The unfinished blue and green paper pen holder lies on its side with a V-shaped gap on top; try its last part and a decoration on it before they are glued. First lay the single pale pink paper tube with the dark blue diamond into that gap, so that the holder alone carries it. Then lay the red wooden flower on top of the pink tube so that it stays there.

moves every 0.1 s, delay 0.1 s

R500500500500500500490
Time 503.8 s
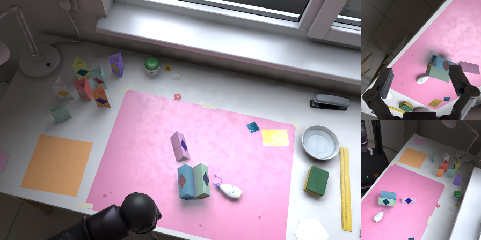C564 R478717280500600499448500586070e456669269

R501500506498498500500
R504500515496496500481
R507500526493493499500
R509499535490490499485
R510497541487489499500
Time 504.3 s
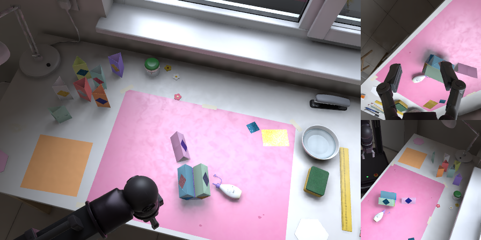C564 R479717288502600492442508581049e457669277

R511496545486488498486
R511495547487487498500
R511494547487487499485
R512493547486487499500
R512492548486487499485
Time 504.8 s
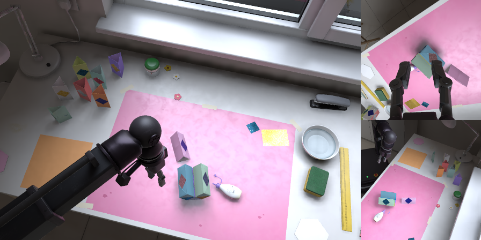C564 R484715313510594468426528560024e460669309

R511491548487487499500
R511490547487487498500
R512489547487487498500
R512488548486487498500
R512487549486487499500
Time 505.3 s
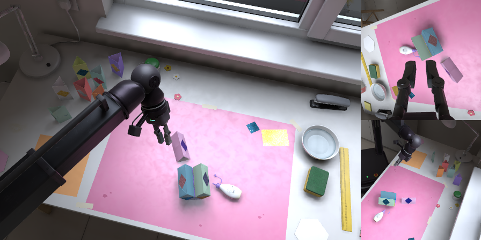C564 R489709339524583450416543532013e461669342

R511486549486487499500
R511486549487487498500
R512485548487486498500
R511485547487487499500
R510486544488488499500
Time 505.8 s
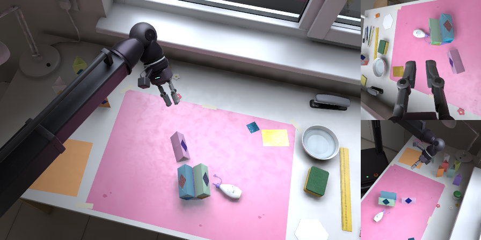C564 R494702366540568438413550498013e460669374

R509488536490490499500
R507491527493493499500
R504494516496496499500
R502497506498498499500
hold
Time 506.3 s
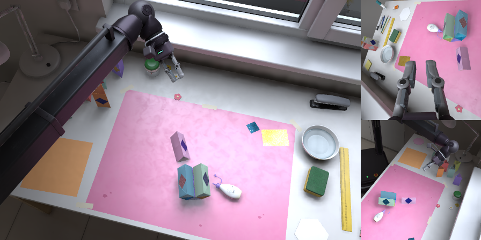C564 R497697382550558436416550480013e459669392

hold
hold
R500501500
R500504500
R500507500e500507500
R500511500e500511500
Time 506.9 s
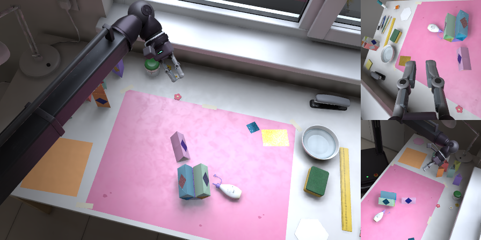C564 R497697381551558436416550479013e459669392

R500515500e500515500
R500519500e500519500
R500522500e500521500
R500525500e500522499
R500528500e501522498
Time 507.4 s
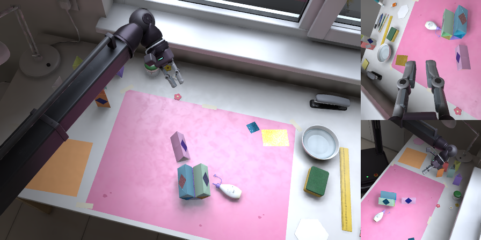C564 R497706381550558436416550479013e458678392

R500528500e501522498
R500527500e501522499
R500526500e500522499
R500525500e500522500
R500526500e500522499
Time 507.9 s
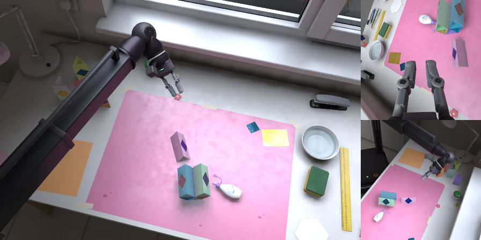C564 R497719381550559437416550480013e459690392

R500527500e500522499
R500526500e500522499
R500526500e500522500
R500526500498500499500e500522500
R500525500e500522500
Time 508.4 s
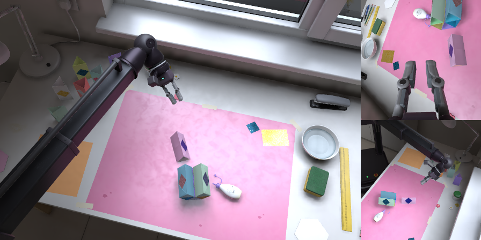C564 R497732381550559437416550480013e459703392

R500525500e500522500
R500525500e500522500
R500526500e500522499
R500526500e500522499
R500526500e500522499
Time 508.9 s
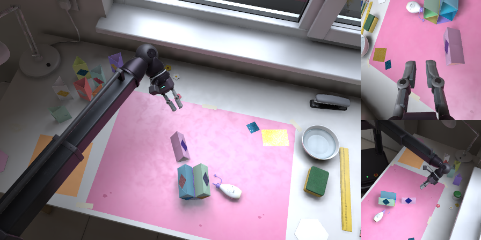C564 R497744381550559436415549480013e459715392

R500525500e500522499
R500525500e500522500
R500526500e500522499
R500526500e500522499
R500526500e500522499
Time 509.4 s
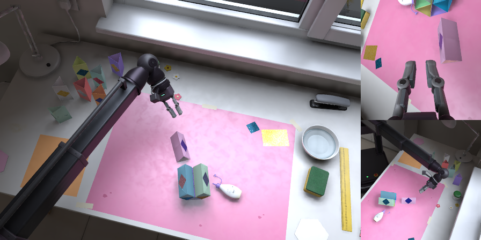C564 R497757381550559436415549480013e459728392

R500525500e500522499
R500525500e500522500
R500525500e500522500
R500526500e500522499
R500526500e500522499
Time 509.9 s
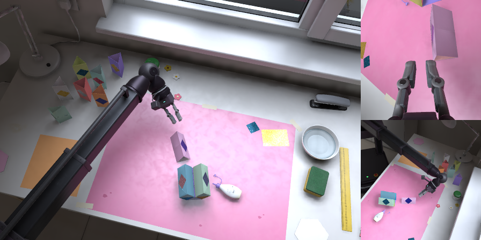C564 R497769381550559436415550480013e459740392

R500525500e500522500
R500522500e499522500
R500518500e498521501
R500514500e499516501
R500509500e499509500
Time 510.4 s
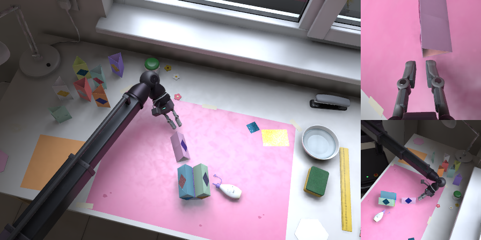C564 R497781381550558436416550479013e459753392

R500504500e499504500
hold
hold
R504501495501499500500
R508503490503498500500
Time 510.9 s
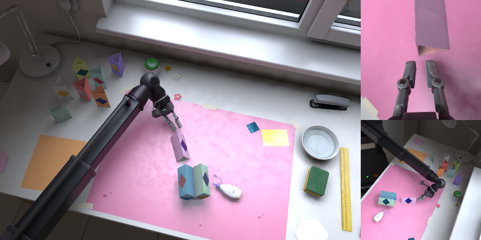C564 R497784381550558436416550479013e459755392

R508503488
R505501488
R502500489
R501500491
R501500495
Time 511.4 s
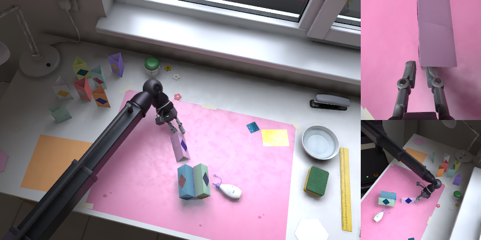C564 R501784375551559438416551479013e461755386

hold
R500500500500500500487
hold
hold
hold
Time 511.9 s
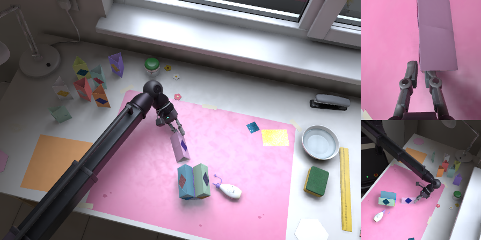C564 R501784374551560438416551479004e461755385

hold
hold
R499495499498500497500
R498490497497500494500
R497486496496500490500
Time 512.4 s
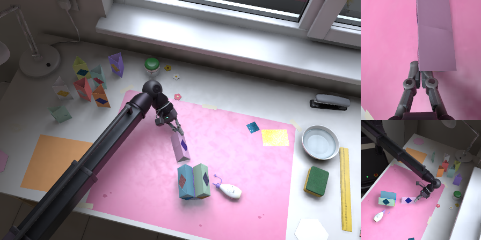C564 R501783374553557437418553478001e461755385

R496482496495500486500
R496480495495501484500
R497478493495501483500
R499477489497501482500
R501478486498501482500
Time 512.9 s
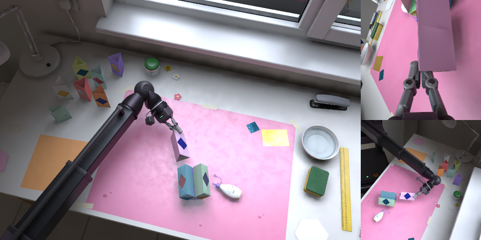C564 R499773371565537433435571475001e454755383

R503478482499502482500
R504478480499502482500
R504479477500501482500
R504480475501501482500
R505480473501501482500
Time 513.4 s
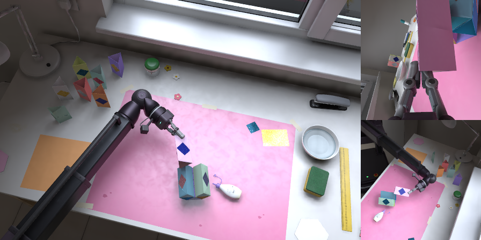C564 R501762360572514432461589477001e452755375

R505481472502501482500
R507484471504501483500
R509487471505500483500
R511490473507500485500
R513494476508500488500
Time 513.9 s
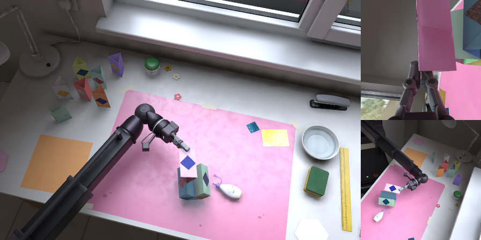C564 R506754345573496431491599486001e454755361

R514498482507499491500
R512499488506499494500
R507500493
hold
hold
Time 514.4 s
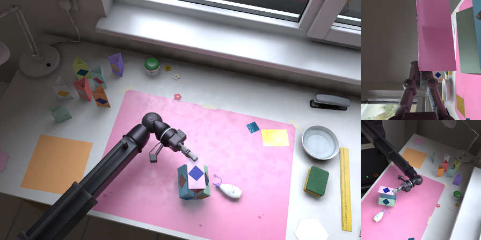C564 R512753338573495431503600496001e460755353

hold
R500502500
R500509500e500509500
R500517500e500517500
R500524500e500521500
R500525500e500522500
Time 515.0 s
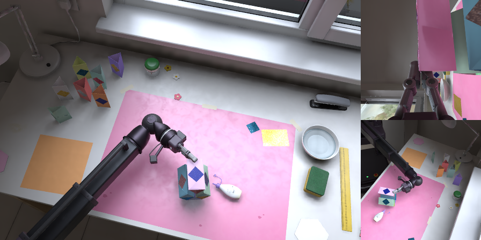C564 R512757338573495431503600496001e460759353

R500522500e500522500
R500514500e500516500
hold
hold
R499501501501500500500
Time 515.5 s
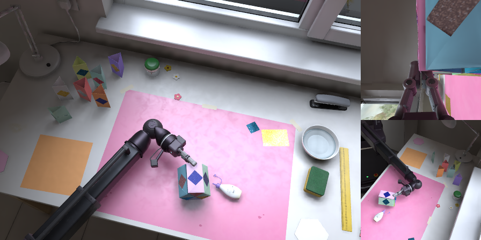C564 R512766338573495431503600496001e460768353

R499502501
R498503501501499501500
R498504500502499501500
R499503500
R500503500501499500510
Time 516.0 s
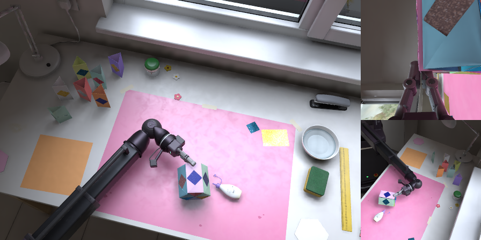C564 R511767338573497432502600498001e459768353

R500502500501499500507
hold
hold
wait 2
R500499508
R500499515
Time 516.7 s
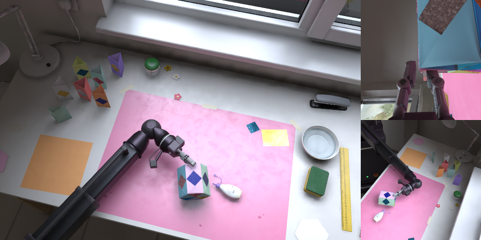C564 R511768338574498433502600500013e458768352

R500500518
R500500516
R500500510
hold
hold
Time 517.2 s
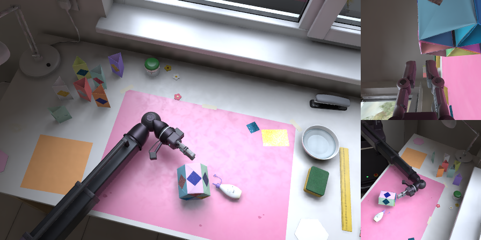C564 R510767346574499433502600500013e458768360

hold
R500495500e501495500
R500487500e501487500
R500480500e501481500
R500480500e501480500
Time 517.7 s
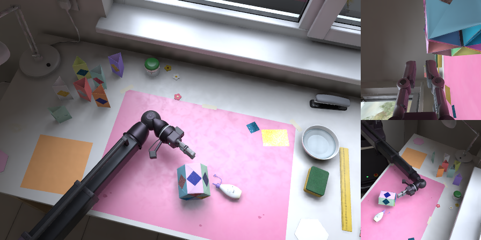C564 R510764346574499433502600500013e458766360

R500485500e501485500
hold
hold
hold
hold
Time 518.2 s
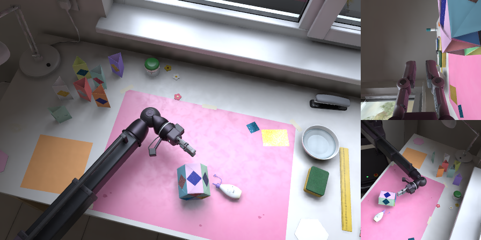C564 R510759346574499433502600500013e458759360

R499500505497499503504
R499500510495496505507
R498501516493494507500
R498501519491492509503
R497502523489491511500
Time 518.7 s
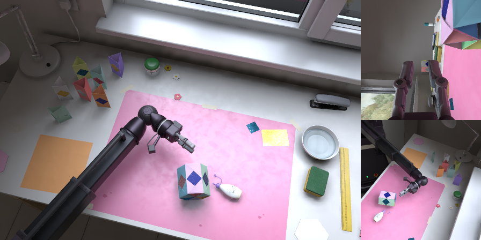C564 R509759351578499438494599491021e456760362

R497503523488491511504
R497503524488490511500
R497504525489490511503
R497505524489490511500
R497506524488490511504
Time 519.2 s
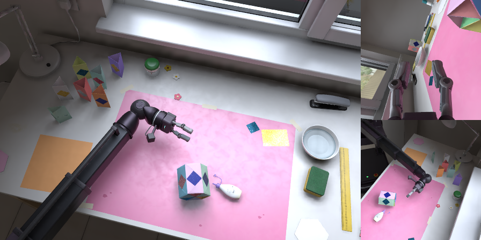C564 R507761364588503452479592466029e450760367

R497506524488491511500
R497507525488491511503
R497508525488490511500
R496508524488490510504
R496509524488490510500
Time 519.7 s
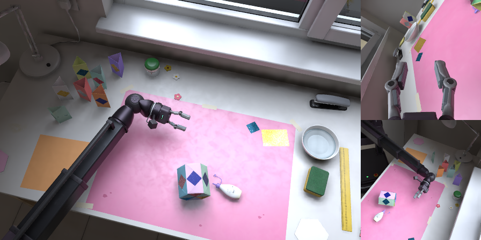C564 R505765377594511467470576442037e446760372

R496510524488490511500
R497510524488490510500
R497511524488490510500
R496511524488490510500
R496512525488490510500
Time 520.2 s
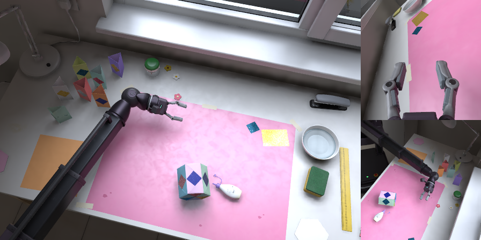C564 R502770390596522480471553420040e443760378

R496512524488490510500
R496512524487490510500
R496513524487490510500
R496513524488490510500
R496513524488490510500
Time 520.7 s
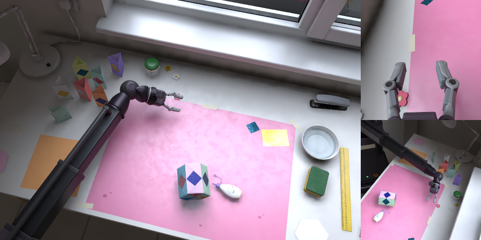C564 R500777403593535491480527406040e441760386

R496513523488490510500
R496513522489491509500
R496511520490491508500
R497509516492493507500
R498507511494495505500
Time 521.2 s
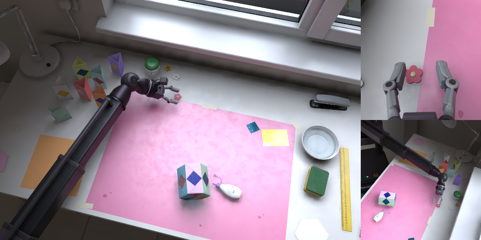C564 R497783415588548497495504400040e442760394

R499503506
R499501502499499501500
R500500500
hold
hold
hold
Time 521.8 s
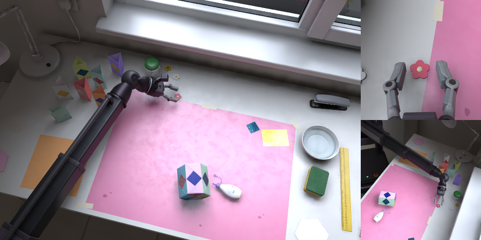C564 R496784417586551498498499400040e442760397

R501501500
R502502500500501501500
R503503501500501502500
R503504501501500503500
R503503501
R503503501500501502500
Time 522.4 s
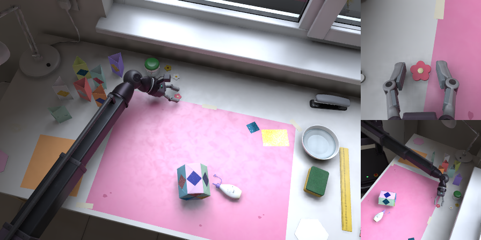C564 R498786418584554498497500400040e444760397

R503503501500501503500
R502503500
R500503499500500502500
R500503500500500502500
R501502500501500502500
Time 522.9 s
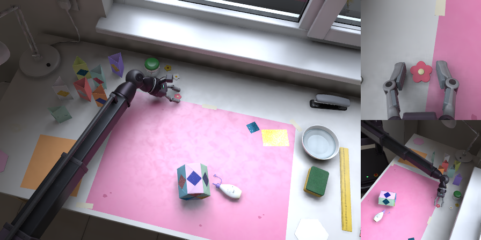C564 R499788418582557497496500400040e446760398

R500502500501500502500
R500503500500500502500
R500500500500500500500
hold
hold
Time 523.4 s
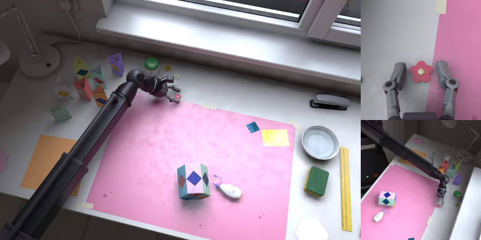C564 R499788418581558497497500400040e446760398

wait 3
R500499500500500499500
R500498500500500499480
R500498500500500499500
hold
hold
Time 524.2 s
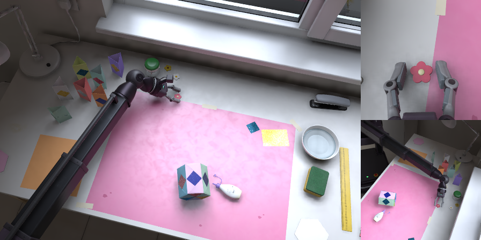C564 R499787418582557497497500400035e446760398

hold
hold
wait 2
R500498500
R500492500e500492500
R500484500e500484500
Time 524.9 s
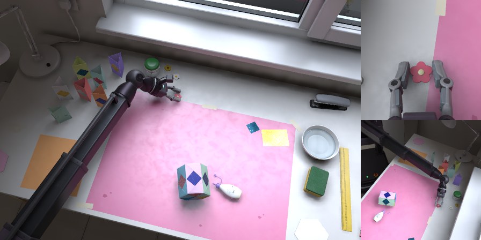C564 R499787418582557497497500400030e446759398

R500477500e499480500
R500472500e498478500
R500471500e498478500
R500472500e498478500
R500474500e499478500
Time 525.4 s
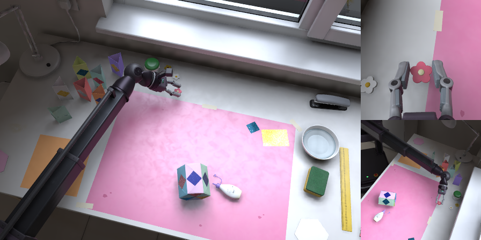C564 R499776418583556497497500400030e445749398

R500475500e500478500
R500477500e501478500
R500483500e502481500
hold
hold
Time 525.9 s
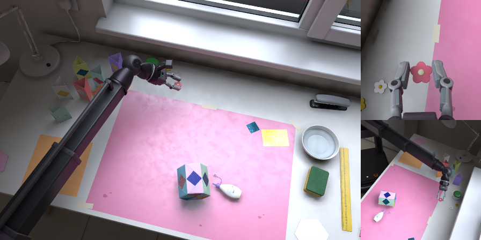C564 R499764418582557497497500400030e446737398

hold
R501499488500500499500
R503498476
R504497463500500499500
R505497454500500498500
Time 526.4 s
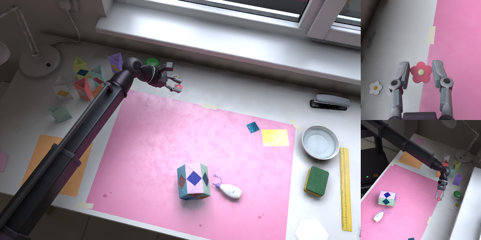C564 R499764413583556497497500400030e446736393

R505497448
R506497444500500498500
R506497444500500498500
R505496444499500498500
R505496445499500498500
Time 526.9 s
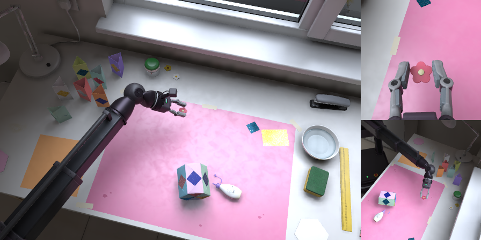C564 R504762385584554498497501400030e448736366

R506497444500500498500
R506497444500500498500
R505497444500500498500
R505497444
R505498445500500499500
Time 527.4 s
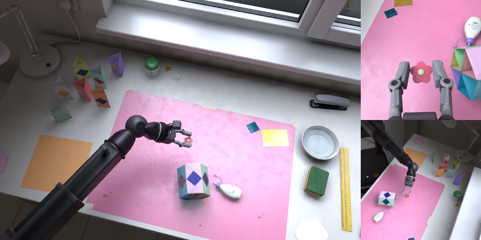C564 R508761355586550498497500400030e449736338

R505499448
R504500452
R503501462500500501500
R502501473
R501501486
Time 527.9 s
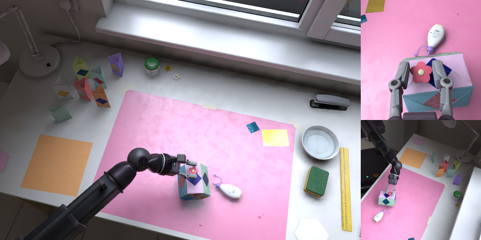C564 R511761329586550498498501400030e451736313

hold
hold
hold
R501502501500500502500
R501504501500499503500
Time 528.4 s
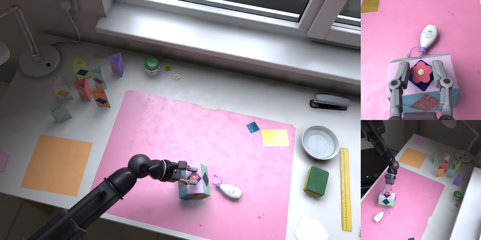C564 R512761325586551498498501400030e451736310

R501504501500499503500
R501503500500500503500
R501503500
R501502501500500502500
R500502501
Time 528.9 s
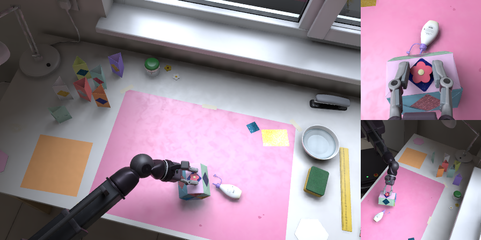C564 R512763326584555498498500400030e453736310

R500502500500500502500
R500502500500500502500
R501502500500500502511
hold
R500500500
